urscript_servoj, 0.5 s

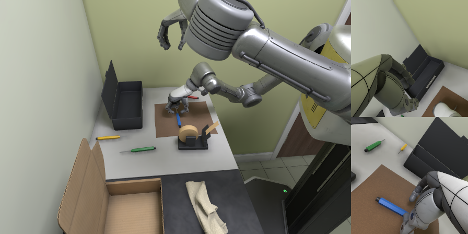R joints 27 13 -31 113 12 -92 27, 612 -75 834, 0 0 -100, 95 32 1, 16, tips 16 28 122, 17 73 124, 7 47 80, -11 43 71. L joints 108 32 -72 80 -106 87 -108, 633 -83 1160, 0 0 -100, -100 0 0, 32, tips 15 -27 134, 25 -75 135, 6 -75 135, -11 -75 131. Torso joints 692. Base. Camera 420 674 1464, 20 -74 -65, -96 -27 1
servoj([0.4755, 0.2309, -0.5481, 1.9672, 0.2081, -1.5994, 0.4665]) # right
rq_move(217) # right
set_thumb([0.016, 0.028, 0.122]) # right
set_index([0.017, 0.073, 0.124]) # right
set_middle([0.007, 0.047, 0.080]) # right
set_ring([-0.011, 0.043, 0.071]) # right
servoj([1.8818, 0.5507, -1.2507, 1.3992, -1.8415, 1.5145, -1.8895]) # left
rq_move(176) # left
set_thumb([0.015, -0.027, 0.134]) # left
set_index([0.025, -0.075, 0.135]) # left
set_middle([0.006, -0.075, 0.135]) # left
set_ring([-0.011, -0.075, 0.131]) # left
set_torso([0.692])
set_base([0.000, 0.000, 0.0000])

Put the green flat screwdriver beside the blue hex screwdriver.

servoj([0.6700, 0.2503, -0.6411, 1.7701, 0.5762, -1.3678, 0.0272]) # right
set_ring([-0.011, 0.044, 0.070]) # right
set_thumb([0.014, -0.026, 0.134]) # left
set_ring([-0.011, -0.076, 0.131]) # left
set_base([0.000, 0.000, -0.0001])
